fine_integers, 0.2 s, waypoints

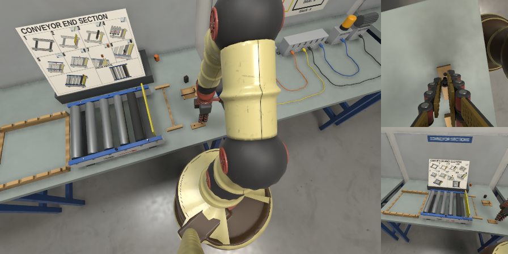R 345 -189 71, 0 0 -100, -85 53 -1, 10. Base. Camera 25 149 905, 34 -28 -90, -62 -78 0
34508,-18926,7145,-15195,27479,-90,1006,0,0,0

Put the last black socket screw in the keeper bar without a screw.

34483,-18904,12455,-15208,27505,-17,0,-2,-20,-2
